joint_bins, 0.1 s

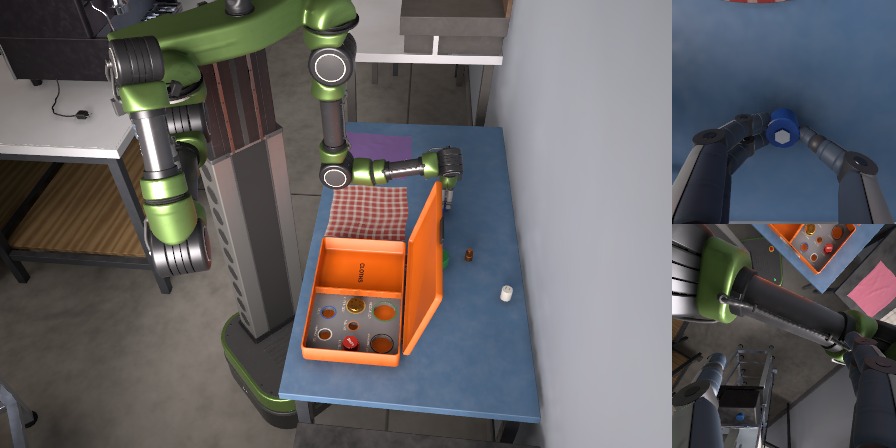R joints 28 79 128 20 115 -14, 235 -341 661, 0 0 -100, 100 0 0, 126, tips 0 -75 146, 12 74 147, -12 74 147. L joints 46 -7 110 -40 -96 -103, 271 514 34, 0 0 -100, -64 77 0, 26, tips 0 22 144, 12 -22 146, -12 -20 146. Torso joints 673. Base. Camera 1193 -591 1334, -58 41 -70, 61 79 -5

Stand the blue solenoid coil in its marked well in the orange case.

128 128 128 128 128 128 255 128 128 128 128 128 128 128 128 128 121 124 141 127 123 118 23 128 128 128 128 128 128 128 128 128 128 128 128 128
